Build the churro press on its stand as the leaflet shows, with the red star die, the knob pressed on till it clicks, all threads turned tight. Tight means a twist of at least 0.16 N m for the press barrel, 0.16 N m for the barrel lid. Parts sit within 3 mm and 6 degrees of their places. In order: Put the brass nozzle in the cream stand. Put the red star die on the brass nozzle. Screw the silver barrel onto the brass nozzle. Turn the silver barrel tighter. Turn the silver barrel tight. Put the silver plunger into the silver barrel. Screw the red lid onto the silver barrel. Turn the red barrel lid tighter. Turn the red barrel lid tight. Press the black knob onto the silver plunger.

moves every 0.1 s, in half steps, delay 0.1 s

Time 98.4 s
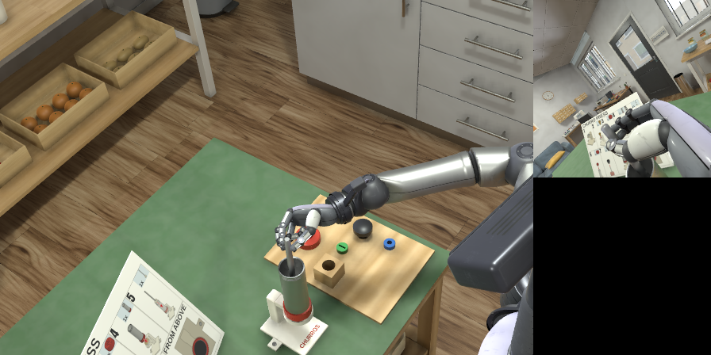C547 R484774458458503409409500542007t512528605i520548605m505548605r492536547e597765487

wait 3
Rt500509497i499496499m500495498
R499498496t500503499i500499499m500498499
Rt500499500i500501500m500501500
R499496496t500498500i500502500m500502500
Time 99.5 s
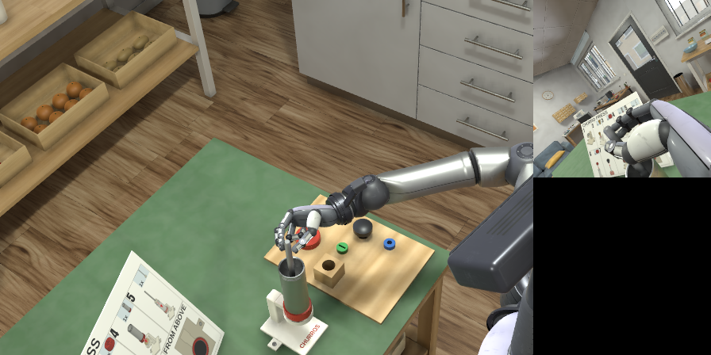C547 R484773458458503409409500542014t512525605i520551605m505552605r492536547e597765487

R502466520511500495500t500476500i500525500m500524500r500498506
R503504537520502490500t500477500i500524500m500524500r500499505
R505548559531504484500
R507578577538506482500r500500502
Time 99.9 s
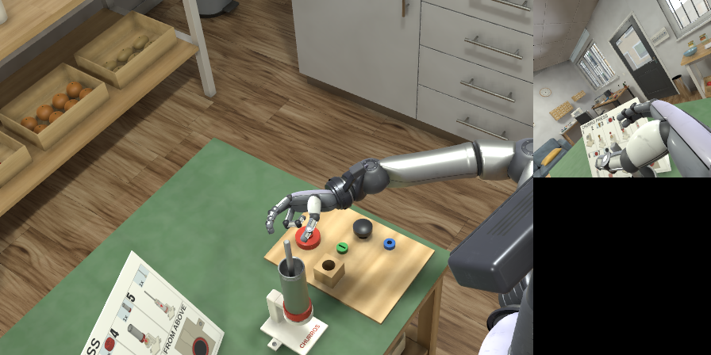C547 R484767461458510410409500542063t512501605i520577606m505576606r492534553e598762487

R509598591546508478500r500500501
R509608598549508475500r500500501
R509610598551508474500
R507610598552508472500
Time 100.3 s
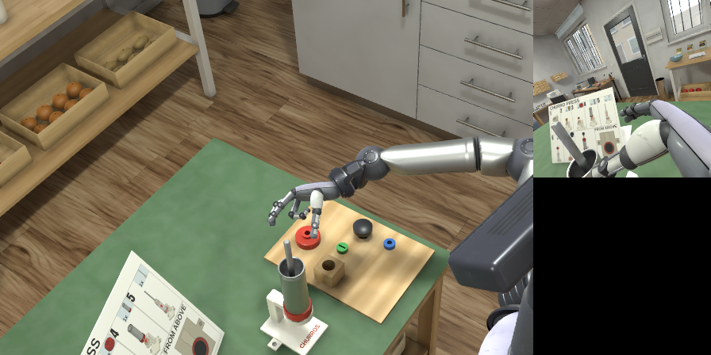C547 R486784477457537418411500546078t512494605i520584606m505584606r492534555e597761487

R509610598552508472500e472502504
R507610600550510472500
R509612598550510470500
R506610596550510470500
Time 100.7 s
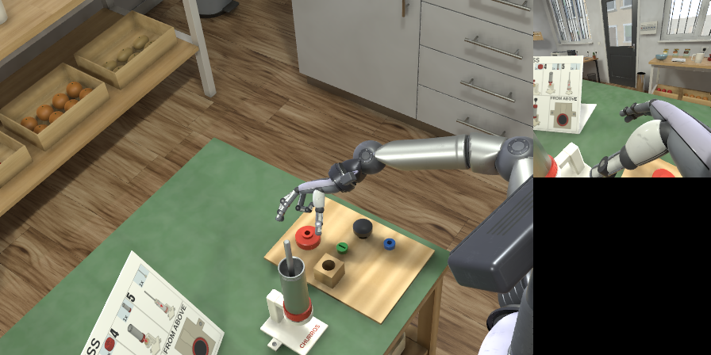C547 R487808498463570439414500551078t512494605i520584606m505584606r492534555e591761488

R506602588546508471500
R505590578541506475500
R504574555528504483500
R504558532517504488500
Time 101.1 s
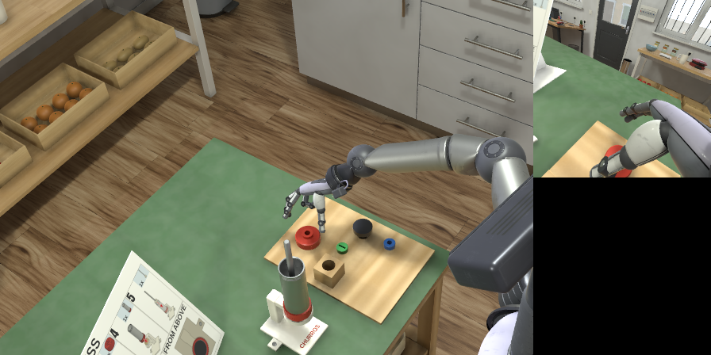C547 R489824512473587459416500554078t512494605i520584606m505584606r492534555e583761488

R500546515509502495500
R501540504
R500528500
hold
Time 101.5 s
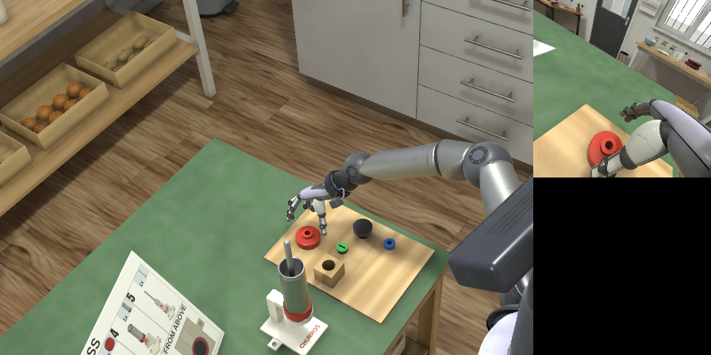C547 R489834517477591466417500556078t512494605i520584606m505584606r492534555e578764488

hold
hold
R501504498t500504500i500497500m500496500
R501514498i500496500
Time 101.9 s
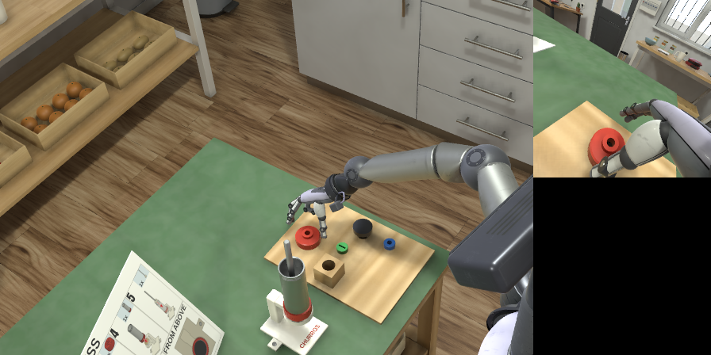C547 R489836517477591466417500556078t512494605i520584606m505584606r492534555e578765488

R499530498t500504500i500496500m500496500
R499540498502502499500t500504500i500497500m500496500
R499540498t500504500i500497500m500495500
R501530498t500504500i500497500
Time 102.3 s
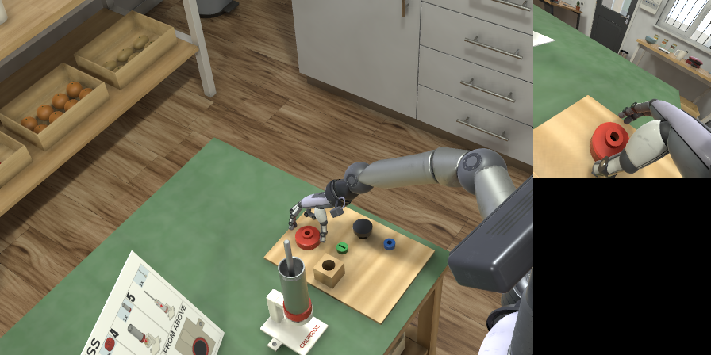C547 R489842518477592467417500556067t513500605i520579606m505579606r492534555e576767488

R501516498t500503500i500497500m500495500
Rt500503500i500497500m500495500
Rt500503500i500497500m500495500
Rt500503500i500497500m500495500
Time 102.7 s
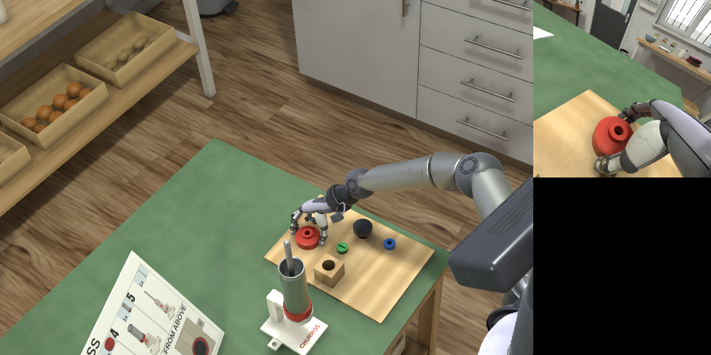C547 R489845518477592467417500556058t513504605i520575606m505573606r492534555e575770487

Rt500503500i500497500m500498500
Rt500498500i500497500m500500499
Ri500496500
hold
Ri500501500
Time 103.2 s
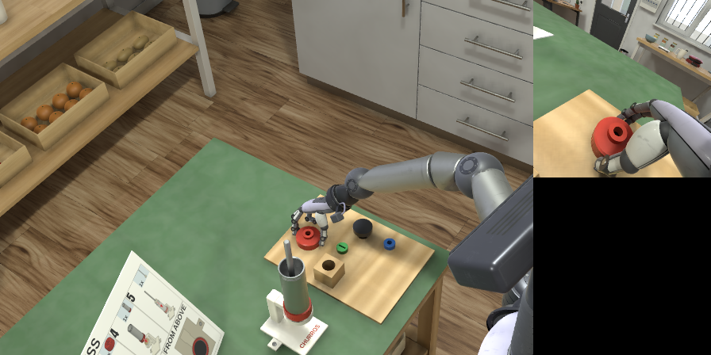C547 R489845518477592467417500556057t513502605i520571606m505572605r492534555e575770487

R499496496t500509500i500497500m500496500r500500499
R499484496t501520499i499492499m500491499r500500497
R500466494500496500500t501527497i499487499m500487498
R499440484500486500500
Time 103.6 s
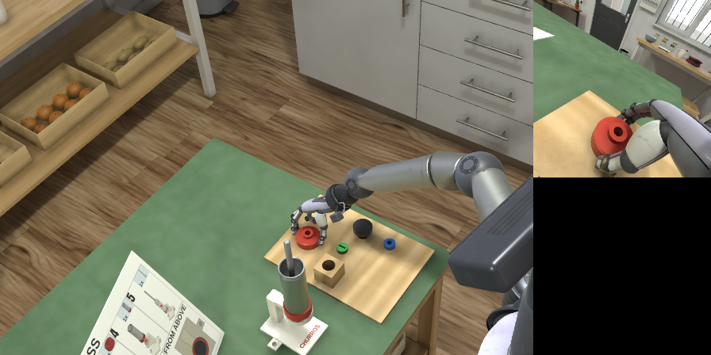C547 R489844518477592467417500556053t513505605i520571605m505571605r492534554e575769487

R496416468500474500500t502527496i499486498m500486497r500500498
R494392452500460500500r500500498
R493374442500452500500r500500498e521468502
R491362436500446500500r500500498
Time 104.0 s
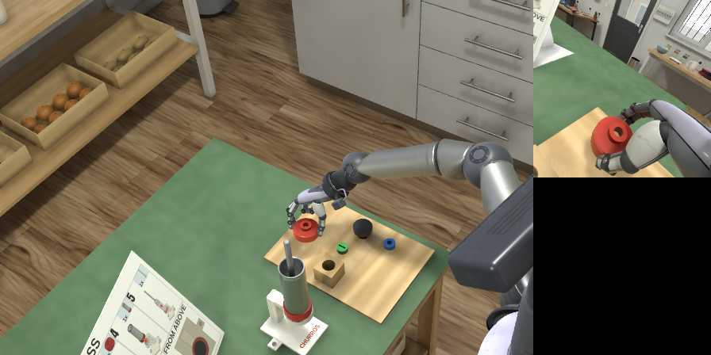C547 R489829512483592463409500541052t513506605i520570605m505570605r492534551e579763488

R493358435500444500500
R490358434500444500500r500500498
R490358432500444500500
R490358432499444498500
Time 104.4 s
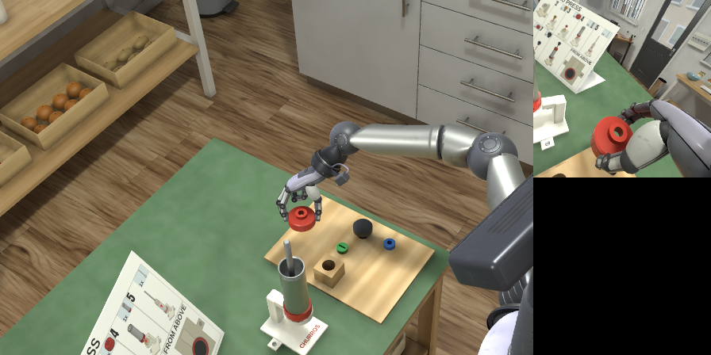C547 R487805501496592460400500509052t513506605i520570605m505570605r492534549e580757487

R492358431499442498500r500501499
R491360430498442499500
R489362424498440501500
R487374410500436500500
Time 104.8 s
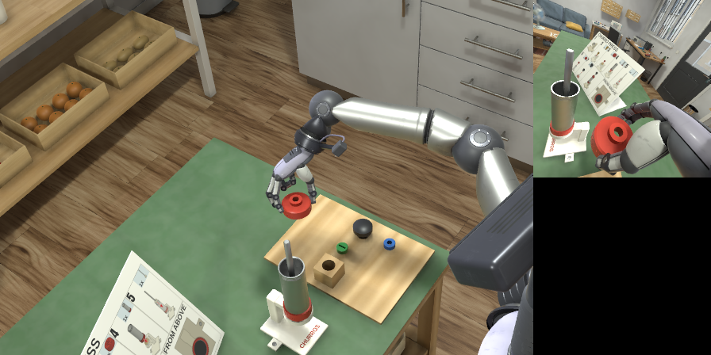C547 R486780489510592461403500475052t513506605i520570605m505570605r492535548e572748485

R486392393500432500500r500501499e419464460
R486426377499430498500
R486458372499432498500
R488484386499442498500
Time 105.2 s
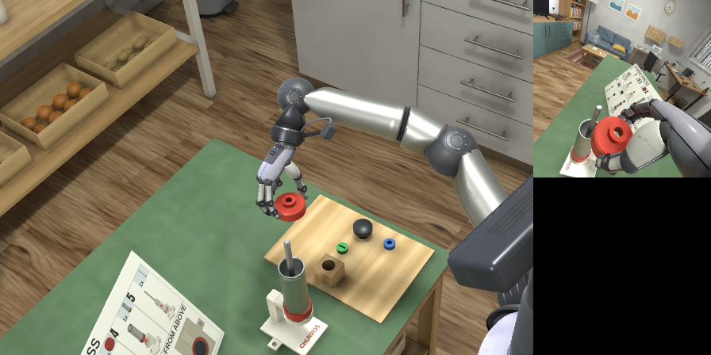C547 R484763471525592469422500438052t513506605i520570605m505570605r492536547e559741478

R492496411500456500500
R496508445500474500500
R500514471498486501500
R501514489
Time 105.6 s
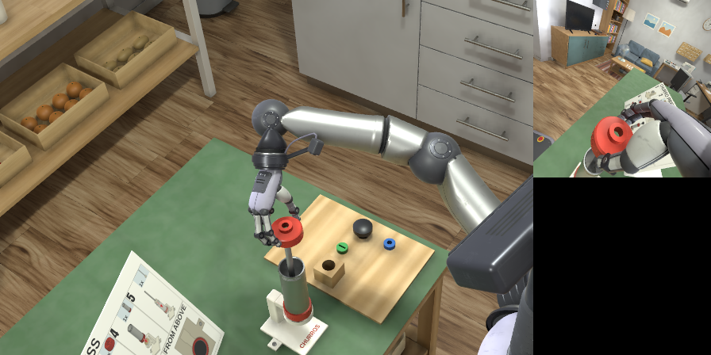C547 R483763457533591476440500420052t513506605i520570605m505570605r492536547e551740473

hold
hold
hold
R501504496503500503500
R499510496506500506500
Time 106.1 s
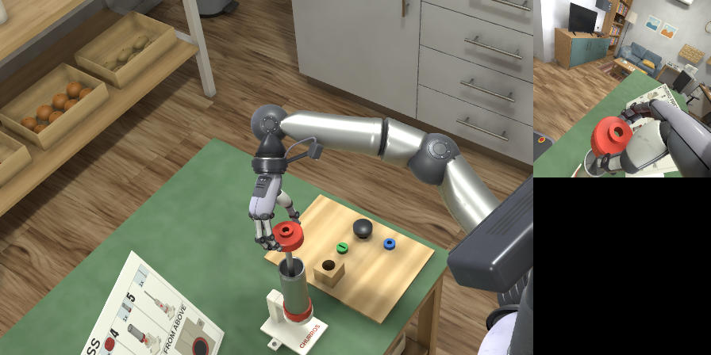C547 R483764456533591476441500419052t513506605i520570605m505570605r492536547e551741474

R499516496507500508500
R499520496507500508500
R501520496
R501518496
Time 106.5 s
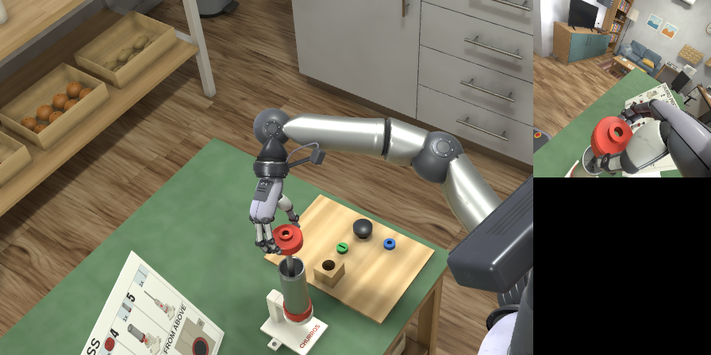C547 R482767456529593479441500419052t513506605i520570605m505570605r492536547e553741475

R501512496
hold
hold
hold
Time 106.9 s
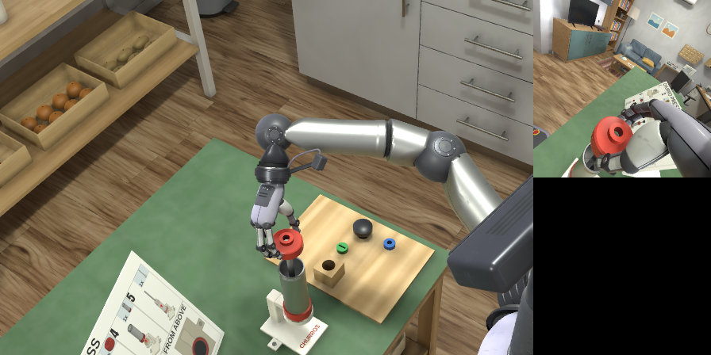C547 R482770456528594480441500419052t513506605i520570605m505570605r492536547e554742476

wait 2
R501508498
R501522498
R502544499
R502562499
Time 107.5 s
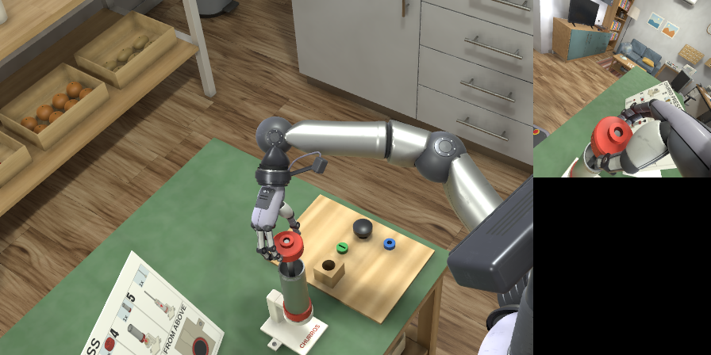C547 R482772456528594480441500419052t513506605i520570605m505570605r492536547e554742476

R502570499e509534516
R502564499
R501548498
R501532498500504500500
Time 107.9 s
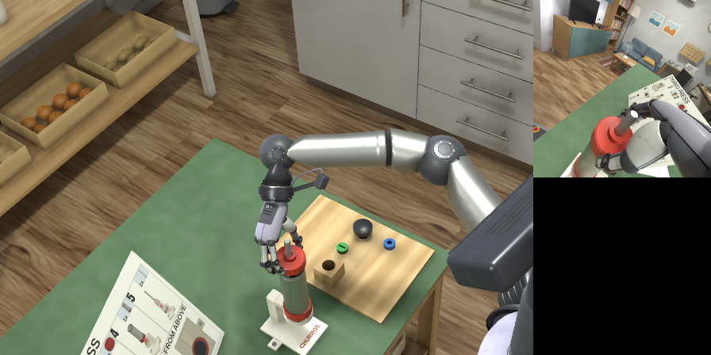C547 R483784457528594480441500419052t513506605i520570605m505570605r492536547e555747478

R501516498501524502500
R504506499501550502500
R505500503501584502500
R507500504500610500500
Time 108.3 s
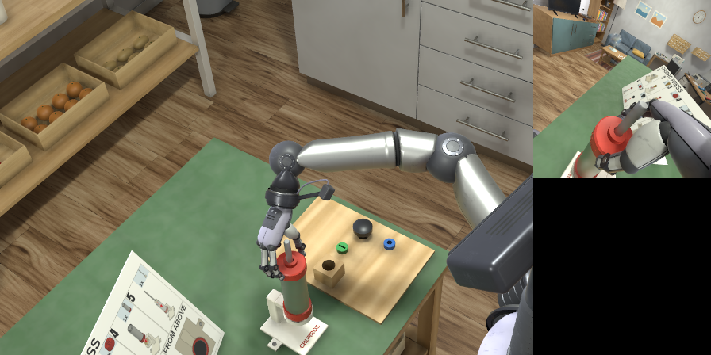C547 R483787457523594475427500432052t513506605i520570605m506570605r492536547e560748481

R509500503500622500500e610474517
R509500501501622502500e595462503
R508500500499612502500e567444486
R508500498499604502500e542428473
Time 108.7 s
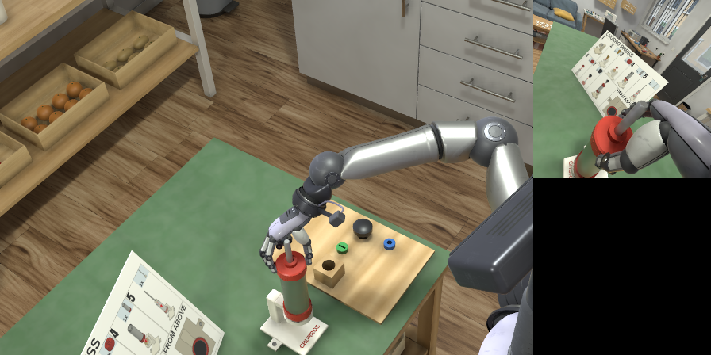C547 R483787457499594467400500505052t513506605i520570605m506570605r492536547e580741483

R507500496498596501500e518420463
R506500494500596500500e496412451
R506500494500598500500e476410441
R506500494502602501500e455416434
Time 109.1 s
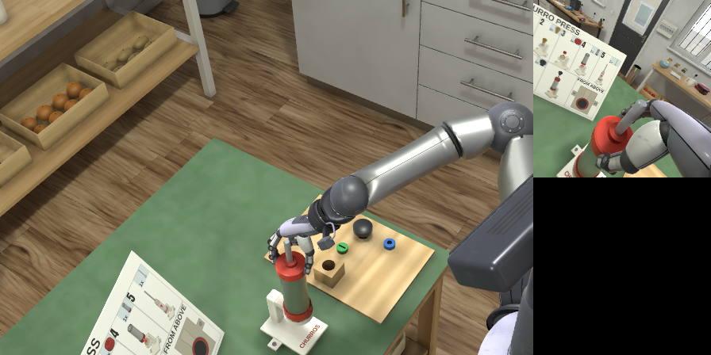C547 R484788457480594472420501560052t513506605i520570605m506570605r492536547e581726476

R506500494502614499500e431424425
R506500492502626499500e407434413
R503500491502634499500e389448402
R503500491502630501500e385468405
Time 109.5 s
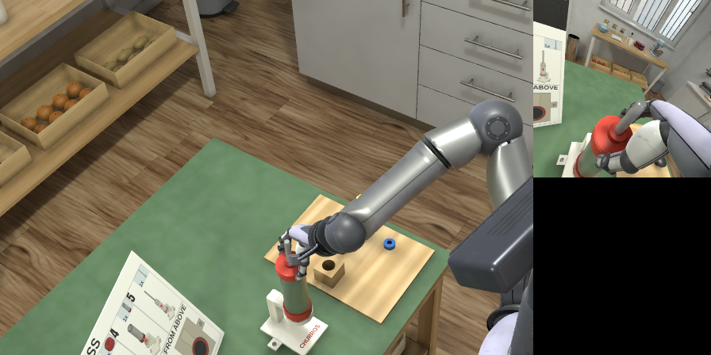C547 R484788457468594489471501596052t513506605i520570605m506570605r492536547e572716466

R501500491502610501500e403488421
R501500491502582499500e427500445
R500498494502548499500
hold
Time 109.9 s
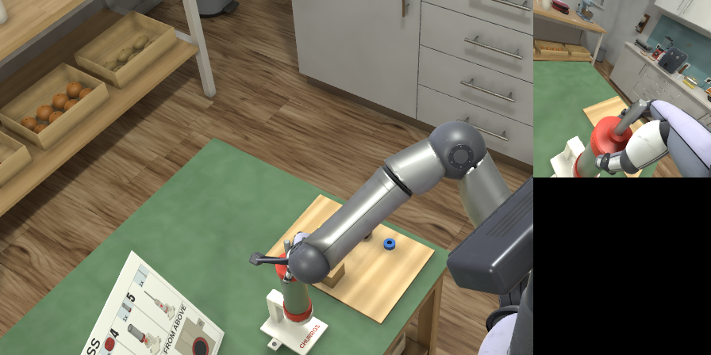C547 R484788456468594513536499593052t513506605i520570605m506570605r492536547e553713450

R501498498
R501498498500500500500
hold
Rt500519498i499490499m500491498
R501498498500504500500t500505500i500497500m500497500
R501500498500500500500t500499500i500501500m500501500
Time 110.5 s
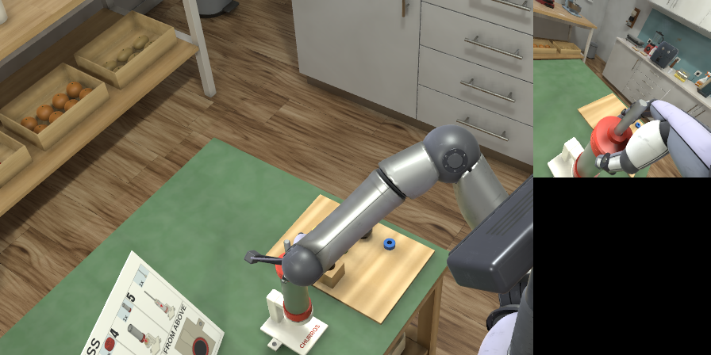C547 R484788456468594513538499593052t513506605i520570605m506570605r492536547e552713450

R500500500500476500500t500498500i500503500m500502500
R500498500500444500500t500497500i500504500m500503500
R501498504500408500500t500496500i500505500m500505500e579502562
R501498504500382500500t500496500i500506500m500508500r500499504
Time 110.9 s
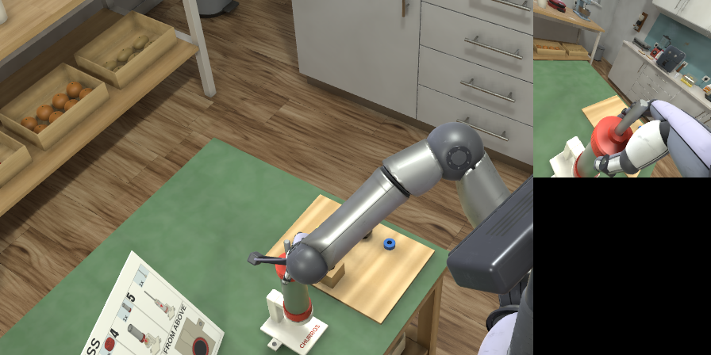C547 R484788456467594507519500598059t513502605i520574605m505573605r492536547e559712454

R499500504500368500500t500498500m500506500r500498505e614540601
R499498502500368500500t499500500m500503500r500498507
R496498501500378500500
R496498501500390500500r500500503e567570568
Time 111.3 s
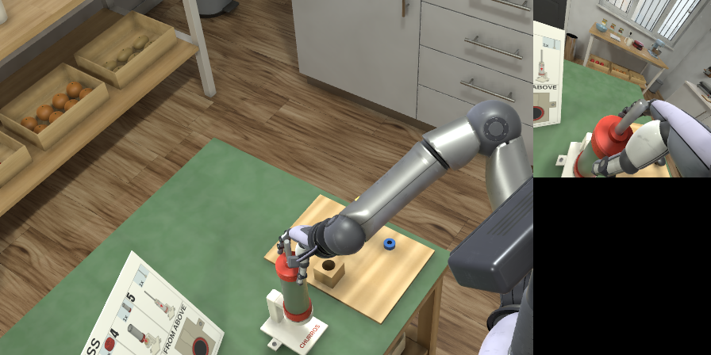C547 R484788457472594481445501583067t513500605i520579605m506579605r492534553e577720470

R494498500501400502500
R492498502501404502500r500500501e524588558
R492498502501406502500e505590551
R495500504500402500500
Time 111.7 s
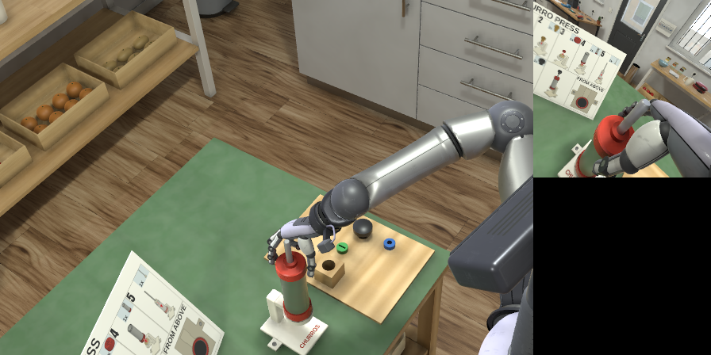C547 R484788456486594469409501542067t513500605i520579605m506579605r492534555e582730478

R496500501500398500500
R495498497500390500500
R494498494499380502500
R493498492499374502500
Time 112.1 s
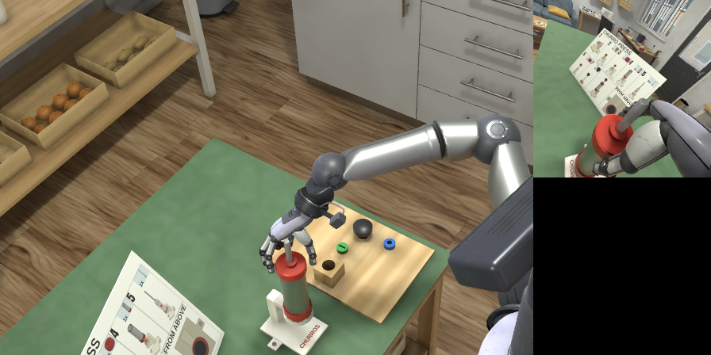C547 R484788457507594467401502483067t513500605i520579605m506579605r492534555e577742483

R493498492497386503500
R495496491496408501500
R498498494498444501500
R503498495
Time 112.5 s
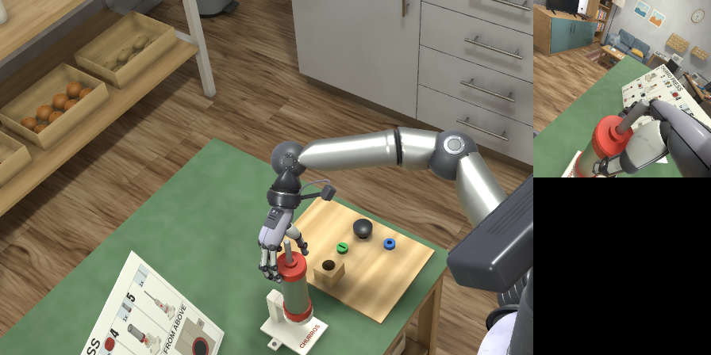C547 R483788457527594478439499421067t513500605i520579605m506579605r492534555e556747479

hold
R503498497502498499500
hold
hold
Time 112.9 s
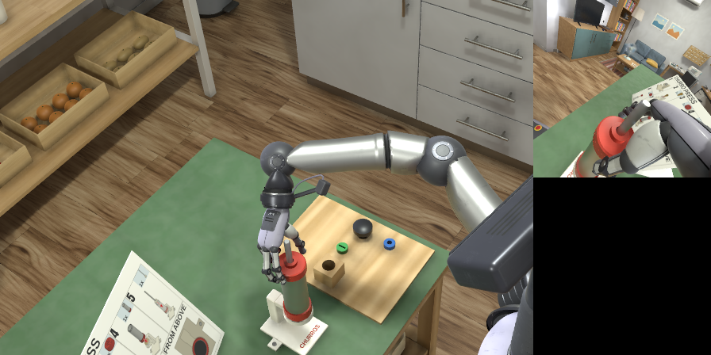C547 R483788457528594480444499417067t513500605i520579605m506579605r492534555e555747478

R498498499500490500500t500503500i500495500m500496500
R498498499500480500500t500504500i500494500m500495500e478512490
R499498496500482500500t500504500i500494500m500495500
Rt500504500i500494500m500495500
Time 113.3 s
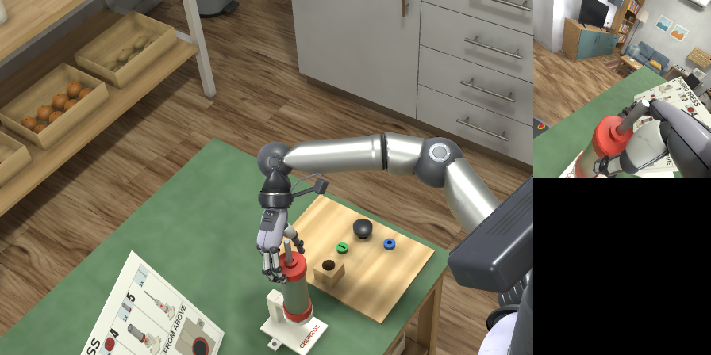C547 R483788457529594482449500414061t513502605i520575605m505576605r492534555e553748477

Rt500504500i500494500m500495500
Rt500504500i500499500m500495500
Ri499497500m500498500
R501500498500502500500t501514499i499492500m500494499r500500498
R502500499500522500500t501523497i499487499m500489498
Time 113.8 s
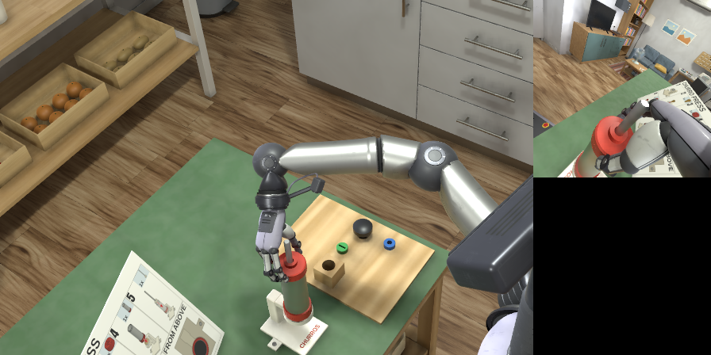C547 R483788456530594483452500412055t513505605i520572605m505572605r492534555e551749477

R502498501500550500500t502527497i499486499m500487498r500500497
R505498503502588499500t502527496i499484499m499486498
R507498502502616499500r500500498
R507500502501628502500i498484498r500500498
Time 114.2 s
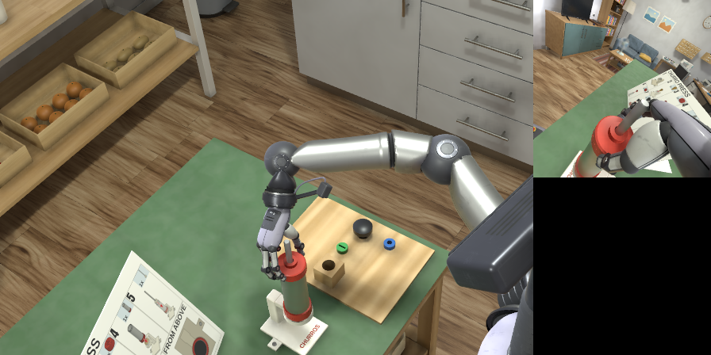C547 R483788457525594477431501427052t513507605i521571605m506571605r492534552e560747480

R508500500499626502500r500500498e608466511
R508500498499614502500e582458496
R505498496499604502500m500486497r500500498e554434477
R505498496499596502500
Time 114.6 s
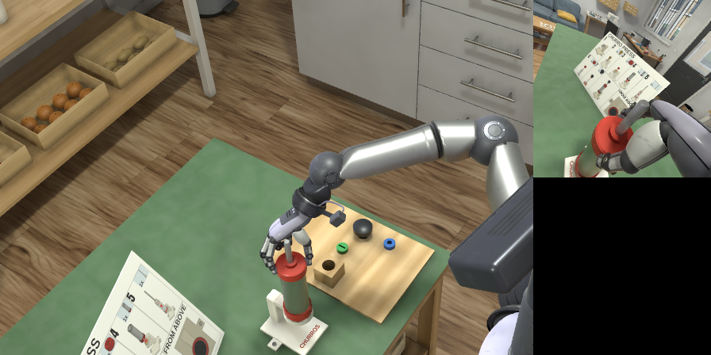C547 R483788457503594466400501494052t513506605i520571605m505571605r492534550e579741483

R505498494501592502500
R506500494500590500500t502528495r500501498e489406436
R505500494500592500500e475438453
R504500493500600500500e456454457
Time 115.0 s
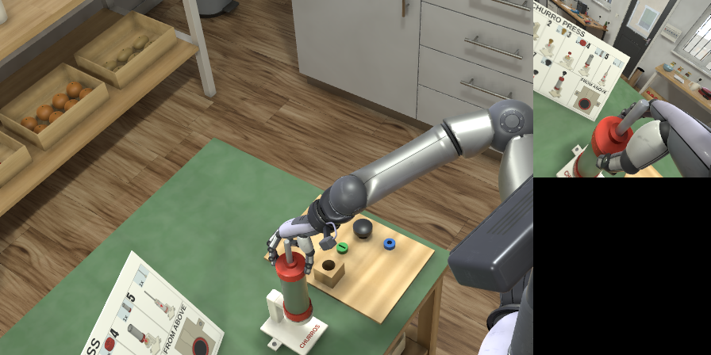C547 R484788457483594470413500549052t512506605i520570605m505571605r492534549e582725475

R504500493500616500500
R501498491502632501500r500501499
R501498489502640501500e382454400
R499498490502632501500e386474401
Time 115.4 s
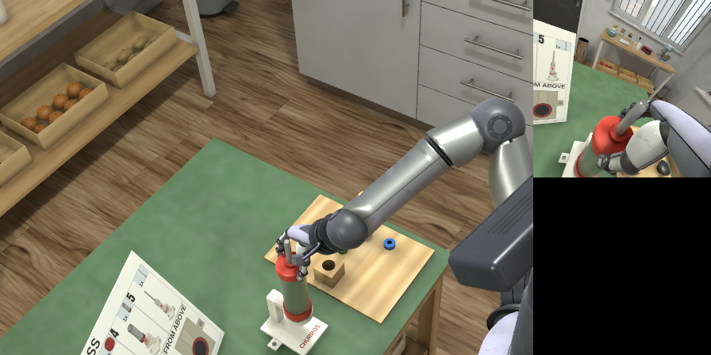C547 R484788457469594487463501593052t512506604i521570605m506571605r492535547e571715464

R500500492500608500500e406490418
R500498492500576500500e434500441
R498498494500542500500
hold
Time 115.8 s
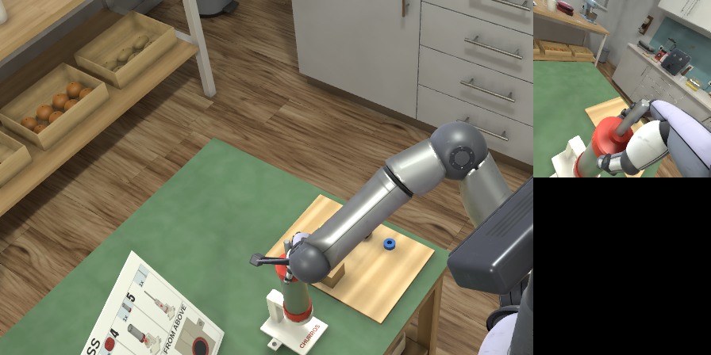C547 R484788456468594511531500595052t512506604i520570605m505571605r492536547e554712449

hold
hold
R499498496500502500500t503523497i499488499m500489498
Rt501509500i499496500m500496500
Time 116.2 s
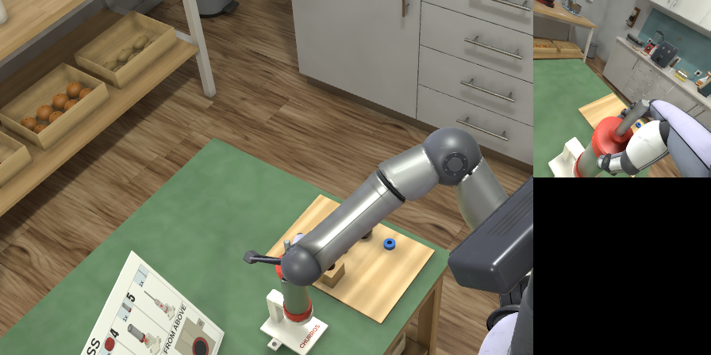C547 R484788456468594513538500592052t512506604i520570605m505571605r492536547e552712448

R499498498502480499500t500499500i500501500m500501500
R500498500502448499500t500498500i500502500m500502500
R501500504500410500500t500497500i500503500m500503500e575496561
R501500504500384500500t500496500i500504500m500503500
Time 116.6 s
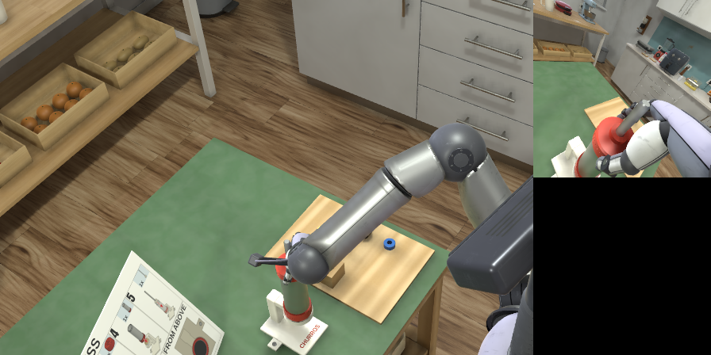C547 R483788456467594508521499598056t512504604i520573605m505573605r492536547e554711449

R501500504498370501500t500494500i500506500m500506500r500499504e613534604
R501498504500366500500t501496500r500498505
R499498502500378500500t501499500m500503500r500498506
R496498501500392500500r500499505e568566571
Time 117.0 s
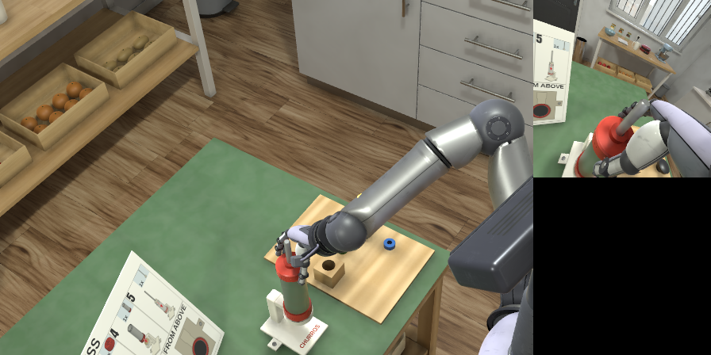C547 R484788457472594482446500584067t512499604i520578605m505579605r492534550e572715465

R494500500500402500500r500500504
R494500502501406502500e527588563
R495498504501408502500
R495498504501408502500
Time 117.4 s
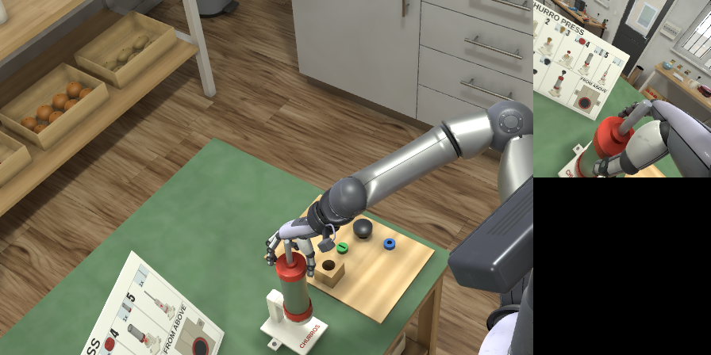C547 R483788456488594469408501539067t512500604i520579605m505579605r492534555e582728477

R494498502500402500500
R495498497500394500500
R494498495498384501500
R494498494499374502500e395544490
